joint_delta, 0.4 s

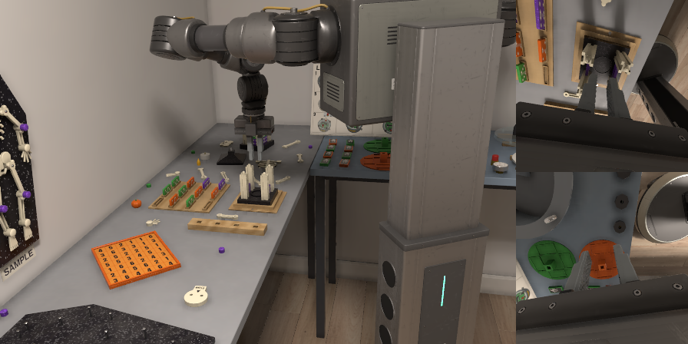R joints 102 48 -119 114 -68 -1 81, 464 -340 189, 0 1 -100, -95 30 0, 34. L joints 91 44 -114 129 -71 -14 143, 382 284 146, 0 0 -100, -50 -87 0, 16. Torso joints 835. Base. Camera -998 624 655, 90 -22 -37, -26 -96 -5

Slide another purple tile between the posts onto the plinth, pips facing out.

R501499500500499502500500 L482540493292553557260500 T499 B500500500
